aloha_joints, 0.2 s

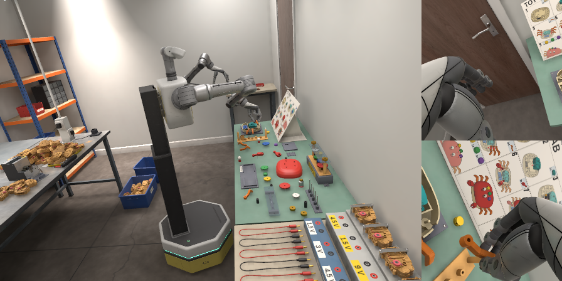R joints 90 13 -102 95 56 -94 101, 613 54 126, -3 -45 -89, 100 -6 0, 6, tips 16 37 134, 26 59 135, 7 59 135, -11 46 60. L joints 15 74 18 133 73 -97 40, 499 454 377, 0 0 -100, -100 0 0, 104, tips 9 10 133, 25 -112 135, 7 -113 135, -11 -113 131. Torso joints 765. Base. Camera -144 -1706 807, 20 90 -38, 95 -27 -15
[0.255, 1.291, 0.312, 2.320, 1.280, -1.693, 0.699, 1.00, 0.009, 0.010, 0.133, 0.025, -0.112, 0.135, 0.007, -0.113, 0.135, -0.011, -0.113, 0.131, 1.579, 0.226, -1.788, 1.650, 0.980, -1.647, 1.767, 0.05, 0.016, 0.037, 0.134, 0.026, 0.059, 0.135, 0.007, 0.059, 0.135, -0.011, 0.046, 0.060, 0.765, 0.000, 0.000, 0.000]

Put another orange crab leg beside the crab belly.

[0.256, 1.292, 0.312, 2.322, 1.282, -1.694, 0.701, 1.00, 0.009, 0.010, 0.133, 0.025, -0.112, 0.135, 0.007, -0.113, 0.135, -0.011, -0.113, 0.131, 1.530, 0.112, -1.823, 1.444, 0.935, -1.564, 1.702, 0.00, 0.016, 0.054, 0.129, 0.024, 0.050, 0.132, 0.006, 0.051, 0.131, -0.011, 0.046, 0.060, 0.765, 0.000, 0.000, 0.000]
